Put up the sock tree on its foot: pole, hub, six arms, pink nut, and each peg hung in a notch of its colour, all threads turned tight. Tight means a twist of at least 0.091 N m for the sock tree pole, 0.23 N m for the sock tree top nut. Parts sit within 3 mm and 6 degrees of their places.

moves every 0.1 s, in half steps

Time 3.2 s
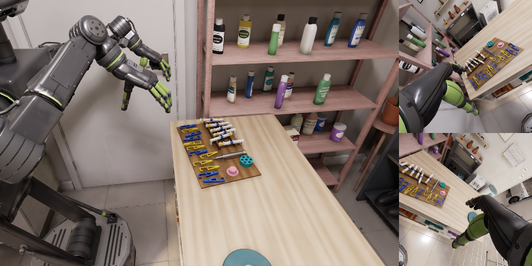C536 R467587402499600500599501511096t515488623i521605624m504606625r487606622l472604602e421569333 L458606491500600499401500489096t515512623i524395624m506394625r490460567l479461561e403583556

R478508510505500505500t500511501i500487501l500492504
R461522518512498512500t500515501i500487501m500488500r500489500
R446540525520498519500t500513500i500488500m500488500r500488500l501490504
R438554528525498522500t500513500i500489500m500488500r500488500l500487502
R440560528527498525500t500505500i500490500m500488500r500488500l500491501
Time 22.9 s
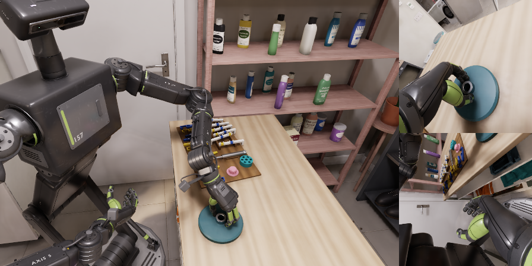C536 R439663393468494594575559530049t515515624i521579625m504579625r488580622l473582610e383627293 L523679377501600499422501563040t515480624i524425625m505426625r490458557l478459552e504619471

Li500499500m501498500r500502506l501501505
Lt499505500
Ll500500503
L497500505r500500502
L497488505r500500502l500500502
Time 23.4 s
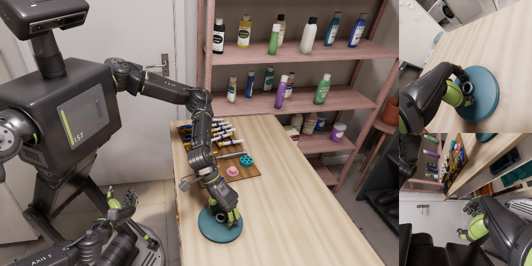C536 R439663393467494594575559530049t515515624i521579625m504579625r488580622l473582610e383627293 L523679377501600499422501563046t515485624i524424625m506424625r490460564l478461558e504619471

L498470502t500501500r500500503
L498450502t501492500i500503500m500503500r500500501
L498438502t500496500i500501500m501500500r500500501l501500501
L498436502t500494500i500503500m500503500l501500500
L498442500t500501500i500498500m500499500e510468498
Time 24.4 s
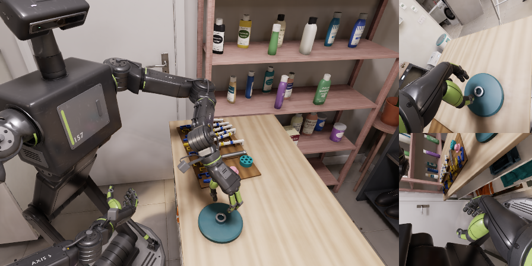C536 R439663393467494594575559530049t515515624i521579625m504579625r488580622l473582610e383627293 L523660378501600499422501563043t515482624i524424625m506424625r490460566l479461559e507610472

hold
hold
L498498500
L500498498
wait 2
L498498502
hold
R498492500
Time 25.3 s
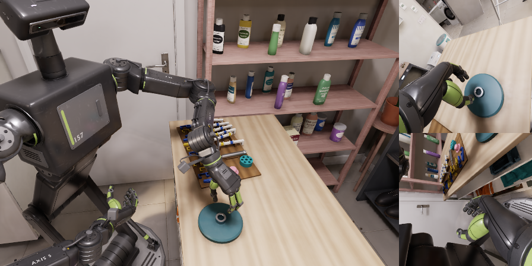C536 R439663393467494594575559530049t515515624i521579625m504579625r488580622l473582610e383627293 L523660377501600499422501563043t515482624i524424625m506424625r490460566l479461559e507610471

R498476500498498498500
R496454499494494499500
R495428495490488500500
R495408493487484498500
R492398491485482497500
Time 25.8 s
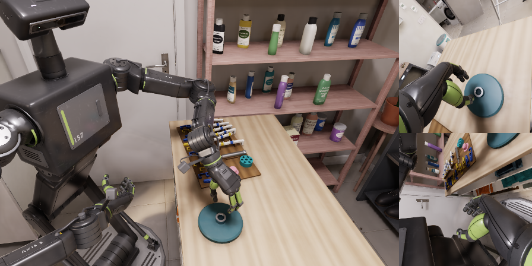C536 R438646391459502591573561532049t515515624i521579625m504579625r488580622l473582610e385617289 L523660377501600499422501563043t515482624i524424625m506424625r490460566l479461559e507610471

R490394492483480495500
R490394492483480495500
R490394492481478496500e537444489
R490392492480476494500e546442493
R491392494480474492500e553448498
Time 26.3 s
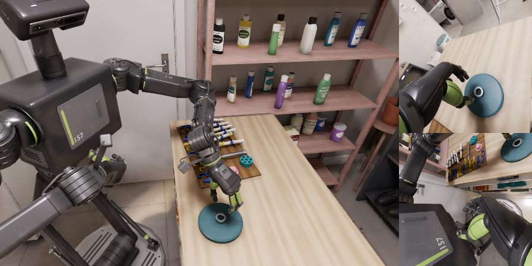C536 R435617387442522578569563534049t515515624i521579625m504579625r488580622l473582610e393602285 L523660377501600499422501563043t515482624i524424625m506424625r490460566l479461559e507610471

R491394494482474491500e553446500
R490394492482474491500
R490392492482476489500
R491392494483476487500
R489394494484476489500
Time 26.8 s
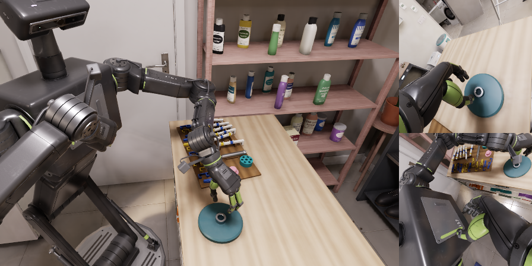C536 R432589383429541557568563539049t515515624i521579625m504579625r488580622l473582610e408585287 L523660377501600499422501563043t515482624i524424625m506424625r490460566l479461559e507610471

R488394492486476489500e545430524
R488394492488478488500e538428527
R486398492488480490500e534434530
R486404491490484492500e528440531
R488420492492488491500e519450527
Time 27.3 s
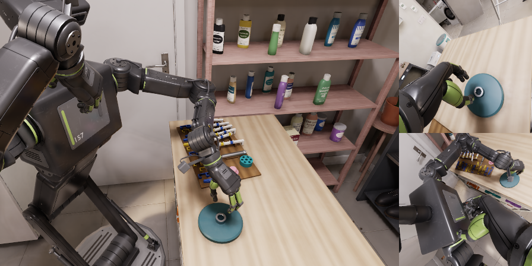C536 R429562380426554539567561543049t515515624i521579625m504579625r488580622l473582610e418566295 L523660377501600499422501563043t515482624i524424625m506424625r490460566l479461559e507610471

R491442496495490495500e514466520
R495468497498494498500
R498486498
hold
hold
hold
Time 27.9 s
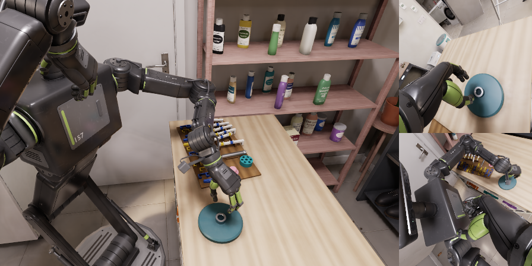C536 R429556379425556535566560544049t515515624i521579625m504579625r488580622l473582610e420561298 L523660377501600499422501563043t515482624i524424625m506424625r490460566l479461559e507610471

hold
hold
R499500504
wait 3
B500500504
B501499516
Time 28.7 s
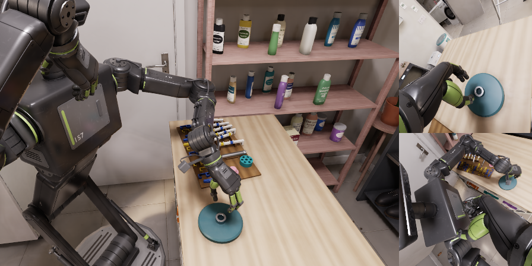C536 R429556379425556534566560545049t515515624i521579625m504579625r488580622l473582610e420561298 L524660378501600499421501562043t515482624i524424625m506424625r490460566l479461559e507610472

B503497533
B505496549
B505496559
B505496561
B505496556
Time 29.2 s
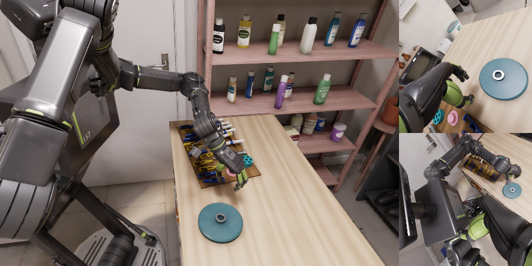C536 R438556383419556518555561557049t515515624i521579625m504579625r488580622l473582610e443561302 L531660401501600499411501545043t515482624i524424625m506424625r490460566l479461559e496610488

B504496546
B503498530
B501499513
hold
hold
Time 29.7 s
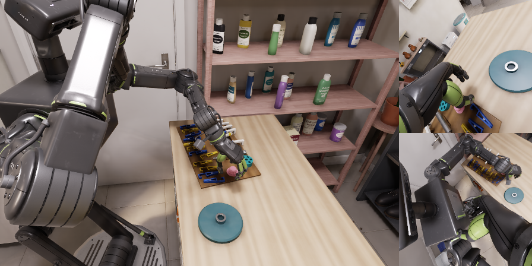C536 R441556385418556512551560561049t515515624i521579625m504579625r488580622l473582610e455561305 L532660410501600499407501538043t515482624i524424625m506424625r490460566l479461559e489610496

hold
hold
hold
L500484508500506502500t500489500i500511500m500511500
L498472519499514506500t500491499i500504499m500504499r500500499
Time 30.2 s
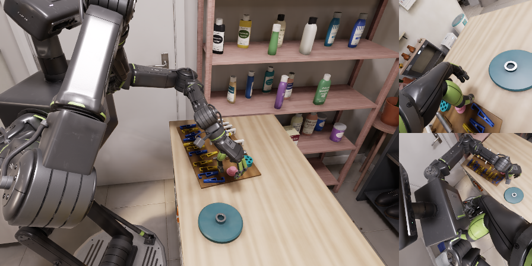C536 R441556385418556512551560561049t515515624i521579625m504579625r488580622l473582610e455561305 L532658411499600500409500541034t515478624i524429626m506429625r490460566l479461559e489609496

L499474535499522515500t500497500i500504500m500503500r500499500
L499486547498526521500t500497500i500505500m500505500r500500501
L499494549497526525500t500499501i500503501m500504501r500500501l500500501
L501498547497526525500t500497500i500505500m500505500
L501502545495526525500t500497499i500503499m500502499
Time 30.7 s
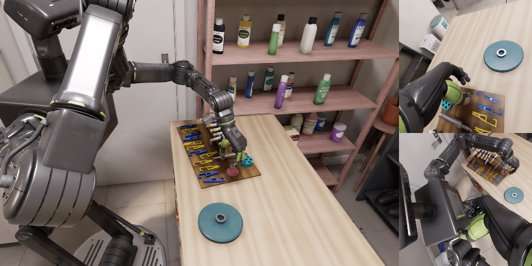C536 R441556385418556512551560561049t515515624i521579625m504579625r488580622l473582610e455561305 L532656424479598500423483562024t515473624i524434626m506434625r490460566l479461560e486605506

L499506545492528524500t501483495i499510497m500509497r500500497l500500498
L495510548492530520500t500499500i500501500m500501500r500500499l500501500
L494514552491530514500t500494499i500503499m500503499r500500499l500500499
L493516556490532502500t499507503i501495502m500496502r500500501l500500501
L491516557490532490500i500497501
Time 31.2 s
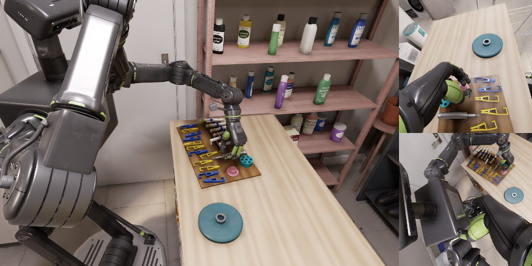C536 R441556385418556512551560561049t515515624i521579625m504579625r488580622l473582610e455561305 L531660438468595500446482582016t515468624i524437625m506437625r490460565l478461559e481608511

L488518553492530481500
L485518548493526475500t500502500i500499500m500499500
L486520545495522473500e458500545
L486522545496520470500
L484532546497520472500
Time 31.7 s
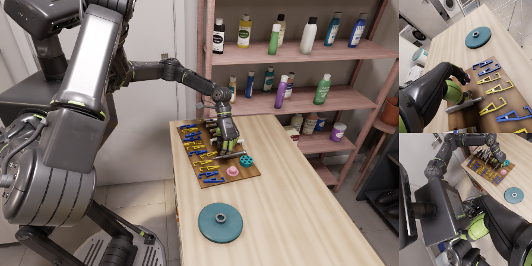C536 R441556385418556512551560561049t515515624i521579625m504579625r488580622l473582610e455561305 L528667451493600499464498593021t515471624i524435625m506435625r490460566l478461560e470609523

L482542544497520476500
L487540529499514486500
L494534511501506494500
L498518502
hold
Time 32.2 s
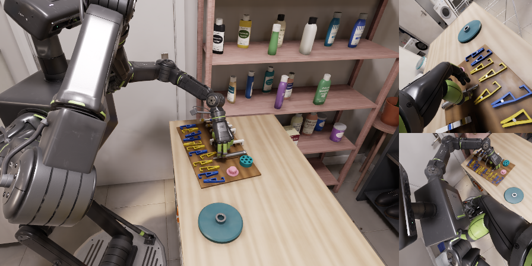C536 R441556385418556512551561561049t515515624i521579625m504579625r488580622l473582610e455561305 L527675457502600499471502596021t515471624i524435625m506435625r490460566l478461560e464612528

hold
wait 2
R496498499 L498498498
hold
L497498496
hold
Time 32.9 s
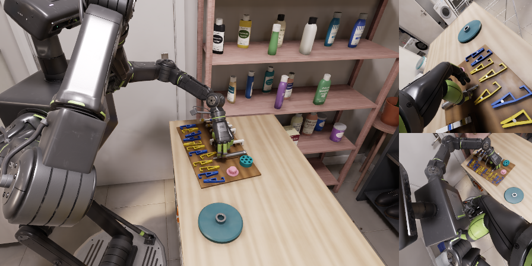C536 R441556385418556512551561561049t515515624i521579625m504579625r488580622l473582610e455561305 L527675457502600499471501596021t515471624i524435625m506435625r490460566l478461560e464612528

hold
hold
L500506498500500502500
L499516496501500506500
L499520496
L500520498
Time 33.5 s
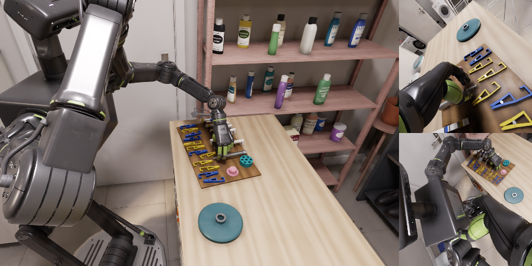C536 R441556385418556512551561561049t515515624i521579625m504579625r488580622l473582610e455561305 L527679456499600499471500596021t515471624i524435625m506435625r490460566l478461560e465614526

L498518500
L496514501
L498506500
hold
L498498498
hold
Lt500495500i500505500m500505500
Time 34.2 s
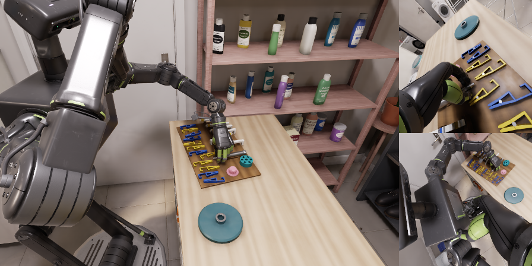C536 R441556385418556512551561561049t515515624i521579625m504579625r488580622l473582610e455561305 L527682456499600499471500596021t515471624i524435625m506435625r490460566l478461560e465615526

hold
Li500505500m500505500
Lt500496500i500505500m500505500
Lt500496500i500505500m500505500
Lt500501500i500506500m500505500
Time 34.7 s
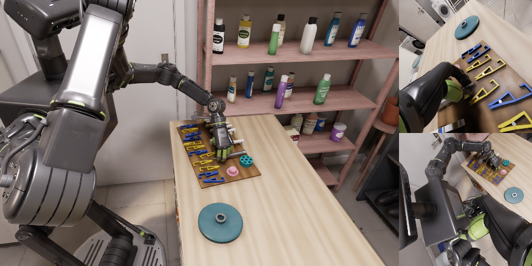C536 R441556385418556512551561561049t515515624i521579625m504579625r488580622l473582610e455561305 L527682456499600499471500596009t515466625i524442626m506442626r490460566l478461560e465615526

Lt500498499i499502499m500501499
Lt501493498i499502499m500502499r500500498l501500498
Lt501491498m500501499r500500497
L500492498i500502499l501500497
L502486500i500503499m500503499r500500497
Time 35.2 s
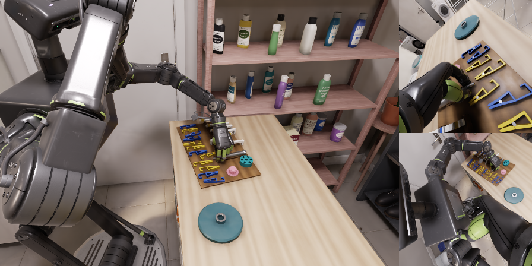C536 R441556385418556512551561561049t515515624i521579625m504579625r488580622l473582610e455561305 L527682456499600499471500596008t515465624i524443626m507443626r490460563l479461557e465615526

L504474501r500500497l500500498
L507464503i499504499l500500498
L513454504
L517446505r500499498l500499498
L525438505
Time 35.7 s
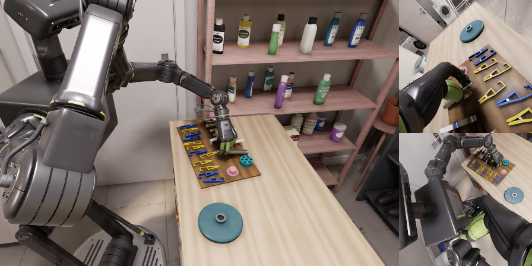C536 R441556385418556512551561561049t515515624i521579625m504579625r488580622l473582610e455561305 L530672457499600499471500596007t515465624i524444626m507443626r490460560l479461555e466612526

L532438508e519478492
L539442511e524478487
L543448514
L550454515i500501499m499504497r499499500
L554460516
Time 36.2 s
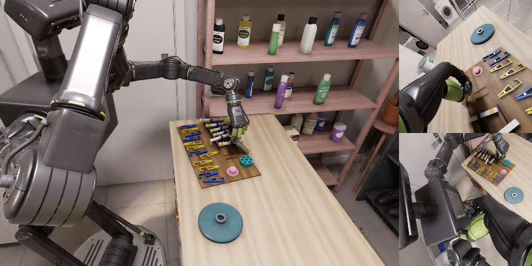C536 R441556385418556512551561561049t515515624i521579625m504579625r488580622l473582610e455561305 L541658461499600500471500596005t516464624i523445625m507443626r490459559l479460554e473607522

L558466517
L560474517500500498500t499496499i500501500
L560478517
L556478518
L547472511500500500500
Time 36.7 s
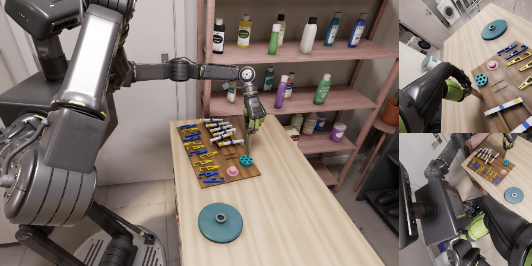C536 R441556385418556512551561561049t515515624i521579625m504579625r488580622l473582610e455561305 L559651466499600499472501596004t516463624i523446625m506443625r490458559l478460554e483605510

L533468504
L516464489500498498500
L498462470502496498500
L482464449502492498500e492486514
L469466433500488498500
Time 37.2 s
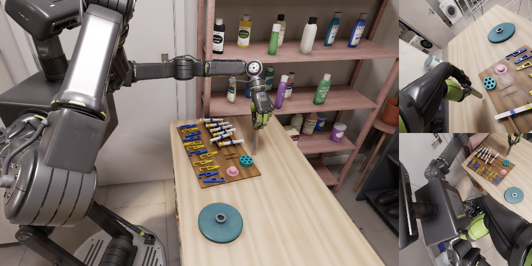C536 R441556385418556512551561561049t515515624i521579625m504579625r488580622l473582610e455561305 L563642461500600499468501595004t516463624i523446624m506443625r490458559l478460554e486600506

L457474417500480500500
L452484401500474500500
L451488395500466500500t498497499m500504499
L449492394500456500500
L450492398500448500500e513480483
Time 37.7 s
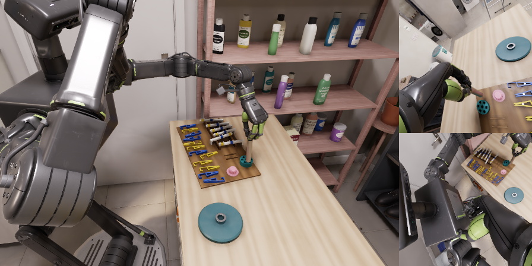C536 R441556385418556512551561561049t515515624i521579625m504579625r488580622l473582610e455561305 L551638434501600500443500582004t515463624i523446624m506443625r490458559l478460554e485599509

L453490403500444500500
L455490407498440500500
L456492411498434500500
L459492414498430498500
L462492418500428498500
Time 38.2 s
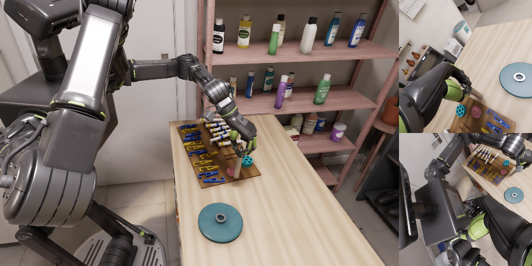C536 R441556385418556512551561561049t515515624i521579625m504579625r488580622l473582610e455561305 L538636409501600499407501537004t515463624i523446624m506443626r490458559l478460554e493595493

L462492422500430500500
L463492424498430500500
L461496424498432500500e510492366
L462498428500436502500e499472372
Re500500500 L467502437500444502500e490462384
